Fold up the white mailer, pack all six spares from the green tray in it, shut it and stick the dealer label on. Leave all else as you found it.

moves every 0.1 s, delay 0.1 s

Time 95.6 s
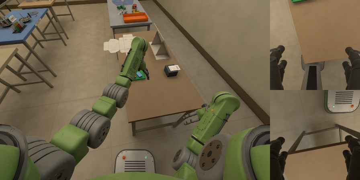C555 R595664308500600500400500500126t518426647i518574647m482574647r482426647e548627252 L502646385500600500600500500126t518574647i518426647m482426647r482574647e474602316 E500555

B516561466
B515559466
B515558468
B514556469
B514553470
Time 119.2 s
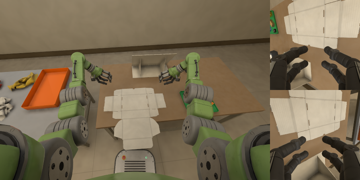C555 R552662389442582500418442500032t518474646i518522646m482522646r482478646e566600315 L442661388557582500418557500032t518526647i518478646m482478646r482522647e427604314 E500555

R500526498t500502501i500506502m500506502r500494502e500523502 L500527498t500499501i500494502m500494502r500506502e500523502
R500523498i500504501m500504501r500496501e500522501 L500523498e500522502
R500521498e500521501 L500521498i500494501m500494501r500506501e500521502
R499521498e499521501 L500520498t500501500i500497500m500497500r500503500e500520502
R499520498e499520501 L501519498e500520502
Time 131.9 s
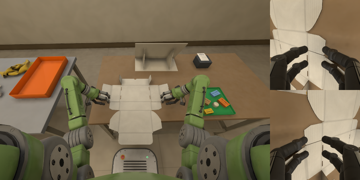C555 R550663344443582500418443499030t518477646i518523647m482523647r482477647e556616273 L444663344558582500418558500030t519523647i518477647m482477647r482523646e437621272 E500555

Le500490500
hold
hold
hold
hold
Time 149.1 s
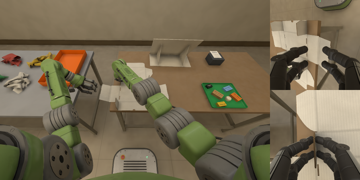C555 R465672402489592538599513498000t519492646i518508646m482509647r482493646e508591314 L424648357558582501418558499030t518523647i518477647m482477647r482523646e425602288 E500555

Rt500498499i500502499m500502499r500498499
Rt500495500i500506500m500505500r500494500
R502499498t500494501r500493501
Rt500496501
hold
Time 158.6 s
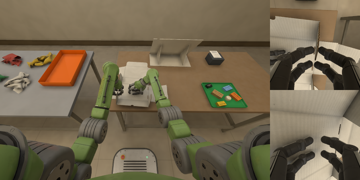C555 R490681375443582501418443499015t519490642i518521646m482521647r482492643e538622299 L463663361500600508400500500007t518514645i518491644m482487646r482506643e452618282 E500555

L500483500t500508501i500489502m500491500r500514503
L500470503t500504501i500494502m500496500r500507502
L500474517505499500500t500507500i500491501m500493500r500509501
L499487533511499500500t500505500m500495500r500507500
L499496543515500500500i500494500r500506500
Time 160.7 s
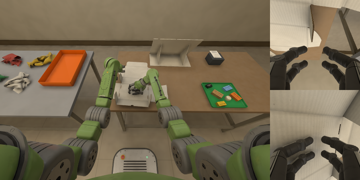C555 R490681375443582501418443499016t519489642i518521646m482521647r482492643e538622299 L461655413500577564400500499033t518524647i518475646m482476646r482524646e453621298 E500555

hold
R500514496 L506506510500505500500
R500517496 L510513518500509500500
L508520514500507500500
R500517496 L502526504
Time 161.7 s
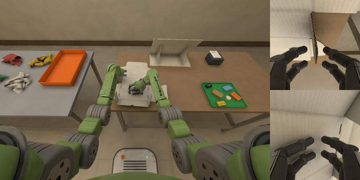C555 R490682376443582501418443499014t519491641i518521646m482521647r482494642e538622300 L464670418505577564400500508033t518524647i518475646m482476646r482524646e453622302 E500555

Lt500497500i500502500m500502500r500498500
Lt500495500i500504500m500505500r500496500
hold
Lt500495500i500504500m500505500r500496500
Lt500495500i500504500m500505500r500496500
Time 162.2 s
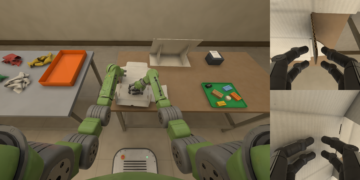C555 R490682376443582501418443499014t519491641i518521646m482521647r482494642e538622300 L464670418505577564400500508025t518520647i518479646m482480646r482521646e453622301 E500555

Lt500495500i500504500m500505500r500496500
Lt500495500i500504500m500505500r500496500
Lt500495500i500504500m500505500r500496500
Lt500495500i500504500m500505500r500496500
Lt500495500i500504500m500505500r500496500
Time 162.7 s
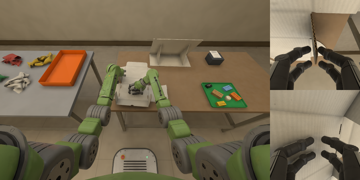C555 R490682376443582501418443499014t519491641i518521646m482521647r482494642e538622300 L464670418505577564400500508012t518512647i518484646m482487646r482516646e453622301 E500555

Lt500495500i500504500m500505500r500496500
Lt500495500i500504500m500505500r500496500
Lt500496500i500504500m500505500r500496500
Li500505500m500505500r500496500
Lt501500500i500501500m500503500r500496500
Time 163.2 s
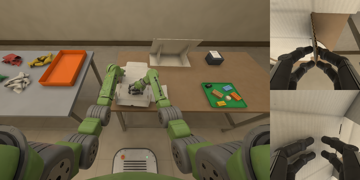C555 R490682376443582501418443499014t519491641i518521646m482521647r482494642e538622300 L464670418505577564400500508001t518506647i518489647m482493647r482510646e453622301 E500555

Li500499500r500495500
Lt500499499i500502499r500497499
Lt500486493i500519491m500518490r500483491
Lt500475486i500535479m500534477r500468479
Lt500469478i500544467m500543464r500459467
L500500500m500541466
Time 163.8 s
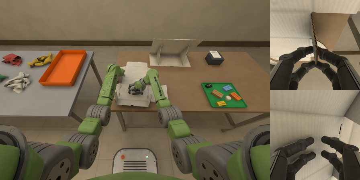C555 R490682376443582501418443499014t519491641i518521646m482521647r482494642e538622300 L464670418505577564400500508000t519504646i518491646m482497646r482506646e452622301 E500555

L502492492497500501500t500471479r500460469
L504485483494500501500i500542468
L503485476493500501500
L500488473492500500500
L498493470492500500500
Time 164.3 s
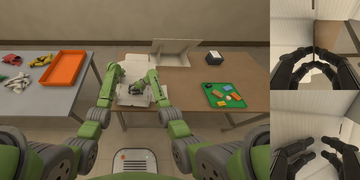C555 R490682375443582501418443499014t519491641i518521646m482521647r482494642e538622299 L465665411504580560400499508000t518503646i518491646m482497646r482506645e453623298 E500555

L497498470492500501500
L498503473492500501500
L498508476492500500500
L498511479493500500500
L498513483494500500500
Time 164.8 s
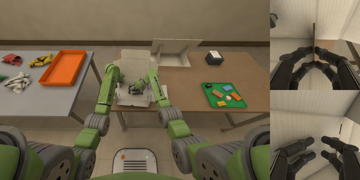C555 R490682375443582501418443499014t519491641i518521646m482521647r482494642e538622299 L464666395504587549400500508000t518503646i518491646m482497645r482506645e452624290 E500555

L499512488
L498511492495500501500m500539469
hold
hold
R500496501498503501500
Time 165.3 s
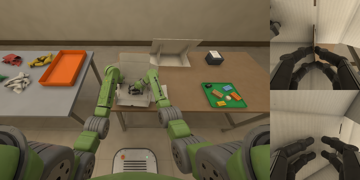C555 R490682375443582501418443499014t519491641i518521646m482521647r482494641e538622299 L464666393504587549400500508000t519504646i518492646m482498643r482507645e452626288 E500555

R502476504498506500500
R506461503499505498500i500501501m500501500r500489503 L498510496495500500500
R511454496500504495500t500496501i500502501m500502500r500495501
R517456488500502492500r500497500
R521459484499500489500m500502500
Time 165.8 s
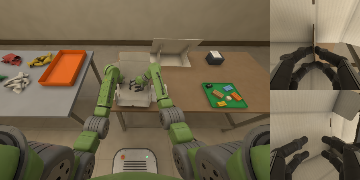C555 R494665374448585505415448507029t519477647i518523647m482522647r482478647e538619296 L464666392504588547400500508000t519504646i518492646m482498643r482507645e452625286 E500555

R523462483498500487500i500501500
R524466482498500487500r500499500
R526477480498499485500
R527491477497499484500
R527502476497500483500
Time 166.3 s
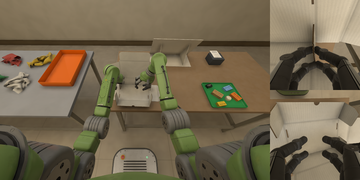C555 R507650366467594504406467507031t519477647i518524647m482524647r482476646e539612290 L464666392504588547400500508000t519503646i518491646m482499643r482507646e452625287 E500555

R528509475498500483500
R528511475498500483500
R526511477498500484500
R517507486498500489500
hold
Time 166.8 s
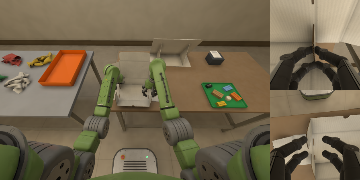C555 R523654352498600501400498508031t519477647i518524647m482524647r482476646e539613280 L464666392504588547400500508000t519503646i518491646m482499643r482507646e452625287 E500555

R501500499
hold
R501501500500499500500t500498500i500501500m500501500r500499500
R506506503500498500500
R511512506500497500500
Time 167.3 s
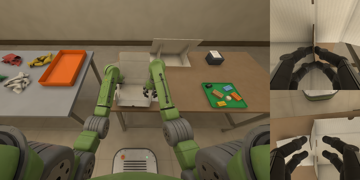C555 R524655352500600500400500507032t519476647i518524647m482524647r482476646e539613279 L464666392504588547400500508000t519503646i518491646m482499643r482507646e452625287 E500555

R509518507
R503521506500499500500
R500514503 Lt500471480i500542467m500538471
hold
R499500499
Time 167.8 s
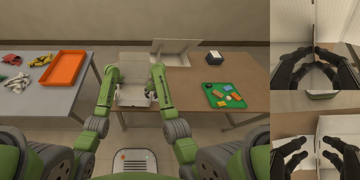C555 R527663355500600500400500504034t519475647i518525647m482525647r482475646e540617281 L464666392504588547400500508000t519503646i518491646m482499643r482507646e452625287 E500555

Rt500503500i500496500m500497500r500502500
Rt500505500i500494500m500495500r500505500
R500500500t500505500
Rt500505500i500494500m500495500r500505500
Rt500505500i500494500m500495500r500505500
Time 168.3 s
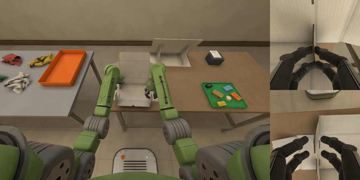C555 R527663355500600500400500504024t519479647i518520647m482521647r482479646e540618281 L464666392504588547400500508000t519503646i518491646m482499643r482507646e452625287 E500555

Rt500505500i500494500m500495500r500505500
Rt500505500i500494500m500495500r500505500
Rt500505500i500494500m500495500r500505500
Rt500505500i500494499m500495500r500505500
Rt500505500i500494499m500495500r500505500
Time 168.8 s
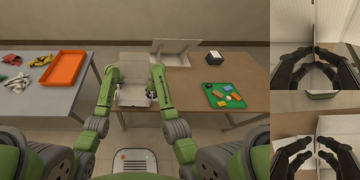C555 R527663355500600500400500504008t519487647i518511647m482514647r482486646e540618281 L464666392504588547400500508000t519503646i518491646m482499643r482507646e452625287 E500555

Rt500505500i500494500m500495500r500505500
Rt500505500i500495500m500495500r500505500
Rt499500500i500501500m500495500r500505500
Ri500501499m500495500r500505500
Rt500513494i500481491m500484492r500515492
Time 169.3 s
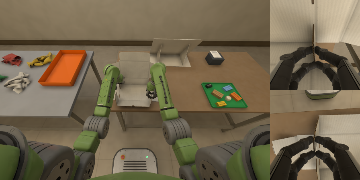C555 R527663355500600500400500504001t518491647i518508647m482507647r482493647e540618281 L464666392504588547400500508000t519503646i518491646m482499643r482507646e452625287 E500555

Rt500525486i500465478m500469479r500531479
R500500501501501500500t500533478i500456466m500459466r500540467
R500500510505506499500
R501501520509512498500
R500503525511515498500m500461469
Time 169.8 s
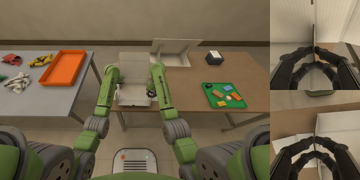C555 R527662358501600505401500511000t518493646i518505646m482504645r482495645e540618282 L464666392504588547400500508000t519503646i518491646m482499643r482507646e452625288 E500555

R500506525512515498500 Lt500472481i499543466
R500510522515510497500
R500512519516504496500 Lt500471479i500542468
R500510511511501497500
hold
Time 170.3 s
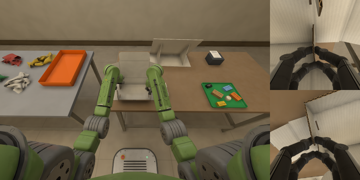C555 R528664371508596527404500528000t517493646i518505645m482504645r482495645e539623282 L464666392504588547400500508000t519503646i518491646m482500643r482508646e452625288 E500555

R500506500
hold
R499505501
R500505507503498499500 L500512498
R501505512505496499500 L500514498
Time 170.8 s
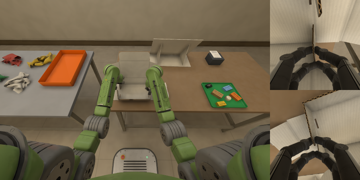C555 R528665372508595529404500528000t517493646i518505645m482504645r482495645e539624282 L464666392504588547400500508000t519503645i518491646m482500643r482508646e452625288 E500555

R501508512507497498500
R500512509507498498500
R499514506507495499500
R499514503506490499500t502531479i499459468
R499514501504486499500
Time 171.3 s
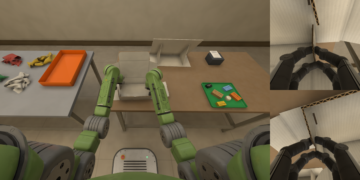C555 R528667377508592539402499521000t517493646i518505645m482504645r482495645e539628280 L464666392504588547400500508000t519503645i518491646m482500643r482508646e452625288 E500555

R499515501503485499500
R500515501501490499500
hold
hold
hold
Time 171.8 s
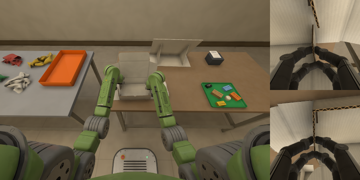C555 R528668379501589545400500503000t518493646i518505645m482503644r482494645e540630278 L464667392504588547400500508000t519503645i518491646m482500642r482508646e452625289 E500555

L499515499
L499518498
R500515502493500500500
R500516504488500500500
R499517505486499500500t500531479i500458467m500464472r500540469
R499517505486499499500 Lm500535474r500457467
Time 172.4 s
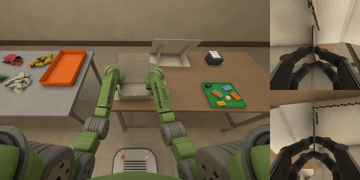C555 R527668380501593536400500504000t518493646i518505645m482502643r482493645e540628283 L464667392504588548400500508000t519503645i518491646m482501641r482509647e452626289 E500555

R500517504490500500500
hold
Rm500467476
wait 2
L499513503
R500518503 L499510504
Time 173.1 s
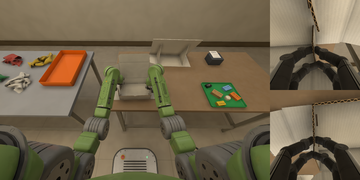C555 R527668380501596529400500504000t518493646i518505645m482501641r482492645e539624290 L464667392504588548400500508000t519503645i518491646m482501641r482509647e452626288 E500555

L499506505
R500518502 L499504505
L499503505
hold
hold
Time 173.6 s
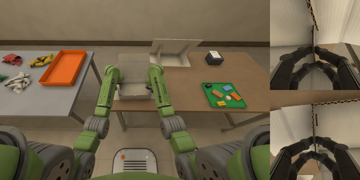C555 R528669380501596529400500504000t518493646i518505645m482499640r482492646e539624288 L464667392504588547400500508000t519503645i518491646m482501642r482509647e452625289 E500555

hold
Lt500484491i500524487m500519489r500475487
Lt500501500i500501500m500501500r500499500
Li500499500m500499500r500501500
Lt500501499m500498500r500500499
Lt500501499i500499499m500497500r500500498
R500517500 Lt500502500i500498500m500496501r500500499
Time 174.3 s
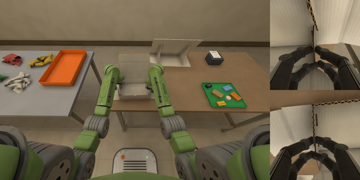C555 R528669380501596529400500504000t518493646i518505645m482499640r482492646e539624289 L464667392504589546400500508001t519506646i518489647m482501641r482513648e452625289 E500555

Lt500508500i500494499m500488503r500503499
L501503502t500508501i500493500m500483506r500502500
Li500495500m500479507
Lm500478508
L502497501499499500500t499506500i500496499m500471507r500505500
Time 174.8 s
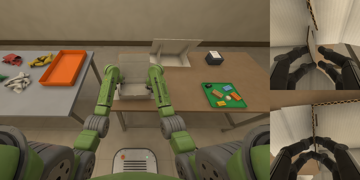C555 R528669380501596529400500504000t518493646i518505645m482499640r482492646e539624289 L464667392504589545400500508017t519514646i518481647m482496641r482515647e452625290 E500555

L503485498499496500500t499509501i500493499m500465507r500508500
L501476497500494500500t500508500i500494499m500478503
L498473495499494499500t500504500i500499500m500501499
L493476494496497495500m500511498
L486481492492501490500
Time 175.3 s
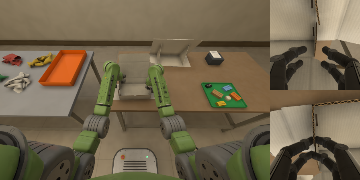C555 R527669380501596529400500504000t518493646i518505645m482499640r482492646e539624288 L463658390501589545400501500032t519523647i518474646m482465648r482522647e453622289 E500555

R500517500497499499500 L481485491490503487500m500506499
L479486491490505486500m500503500
L479487491490505485500
L479489491490505485500
L477492493490505486500
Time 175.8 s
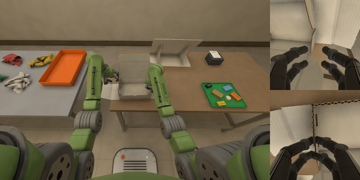C555 R528669380502596529400501503000t518493646i518505645m482499640r482492646e539624289 L456649384521592532402521503030t518523647i518477646m482476647r482523647e445615292 E500555

L475496494489505486500
L469502495489504486500
L461512497488502487500
L458521499489501489500
L461528501490501491500
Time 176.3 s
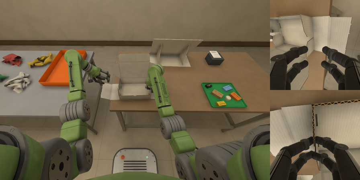C555 R527669380502596529400501503000t518493646i518505645m482499640r482492646e539624289 L440648379549587510413549503030t518523647i518477646m482477647r482523647e432605300 E500555

L467535502493500494500
L475541502497500498500
L484535501
L494517501
L500505502
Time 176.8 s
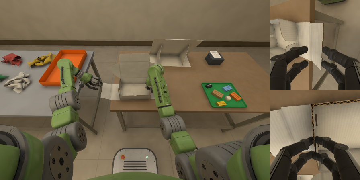C555 R528669380502596529400501503000t518493646i518505645m482499640r482492646e540624288 L424665378558581501419558499030t518523647i518477646m482477647r482523647e420604309 E500555

hold
hold
hold
hold
L501501503
hold
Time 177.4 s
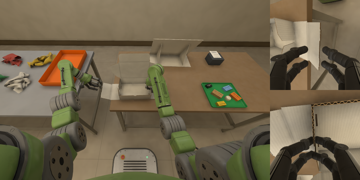C555 R528669380502596529400501503000t518493646i518505645m482499640r482492646e540624288 L423666378557582501418557499030t518523647i518477646m482477647r482523647e420605308 E500555

hold
hold
L506514501500499500500t500503500i500497500m500497500r500503500
L510527500
L512532499499499500500
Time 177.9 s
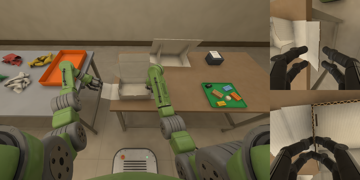C555 R528669380502596529400501503000t518493646i518505645m482499640r482492646e540624288 L425670378557582502418557498032t518524647i518476646m482476647r482524647e420606308 E500555

L512527501i500499500
L518516502
L524504503
L526491502e514509492
L524481502
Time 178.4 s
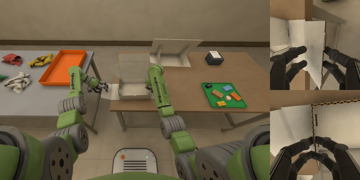C555 R528669380502596529400501503000t518493646i518505645m482499640r482492646e540624288 L434678378557582502418557497035t518526647i518474646m482474647r482526647e425612307 E500555

L523474502
L523470503
L528469502
L532470503
L536473503r500498499
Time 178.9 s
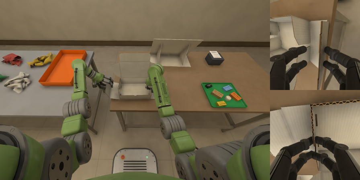C555 R528669380502596529400501503000t518493646i518505645m482499640r482492646e540624288 L447662378557582502418557497036t518527647i518474646m482474647r482527647e432611303 E500555

L540477503
L543484503t500498500
L538490503t500502500i500497500m500497500r500501499
L507496500500500498500t500507500i500493500m500493500r500506500
L472502496500500496500r500507500
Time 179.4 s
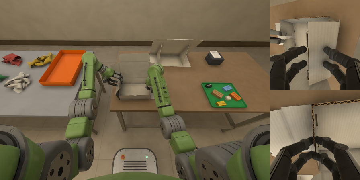C555 R527669380502596529400501503000t518493646i518505645m482499640r482492646e539624289 L466652379557582502418557497037t518527647i518473646m482473647r482527646e440608302 E500555

L452505494500500495500r500507500
L447506493500500496500t500502500r500504500
L447509492500501495500r500501500
L449512491500501493500r500499500
L449514489499500492500
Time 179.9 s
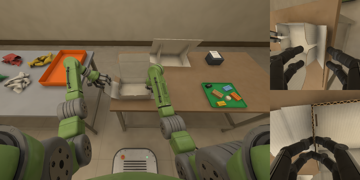C555 R528669380502596529400501503000t518493646i518505645m482499640r482492646e540624288 L440655374564577502423564498050t518533647i518467646m482467647r482534646e429607301 E500555

L453514489499500493500
L471509494500500496500
hold
hold
L503501502
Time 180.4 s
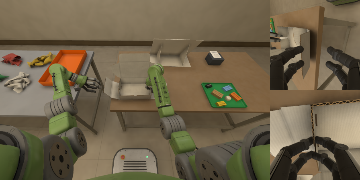C555 R528669380502596529400501503000t518493646i518505645m482499640r482492646e540624288 L424659370571570502430571498050t518533647i518467646m482467647r482533646e418606302 E500555

hold
L501508502
L501527502
L507539503
L525528503500500499500
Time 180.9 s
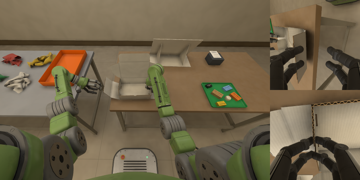C555 R528669380502596529400501503000t518493646i518505645m482499640r482492646e540624289 L425666370571570502430571498050t518533647i518467646m482467647r482533646e417608303 E500555

L538509503
L537492502e520511489
L531483502
L528482502
L528484503
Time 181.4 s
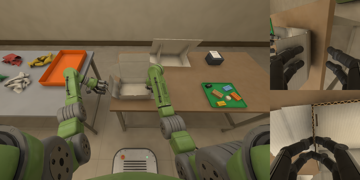C555 R527669380502596529400501503000t518493646i518505645m482499640r482492646e539624289 L441666371571570503430571498050t518533647i518467646m482467647r482533646e425614299 E500555

L528486503500500501500
L529489503499500502500
L531492503499500504500
L531495503499500507500m500498499
L530498502499500511500
